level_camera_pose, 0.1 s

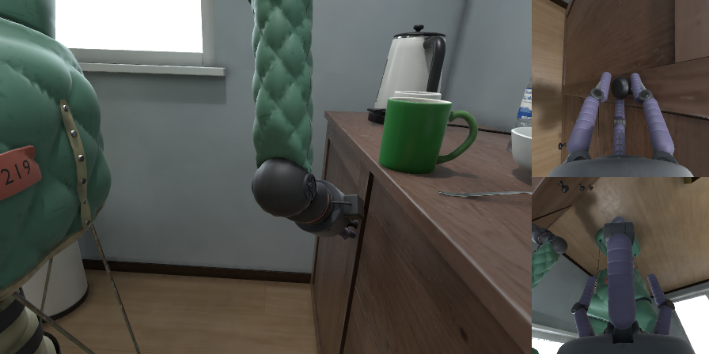R -46 -114 58, 0 100 0, -5 0 -100, 102. L 158 274 491, 54 56 63, 46 -82 33, 34. Camera 931, 1 35 94, 100 -3 0
R488472265500600500495500400102 L540568373554556563546418533034

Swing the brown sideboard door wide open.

L526569375561556557549418528000
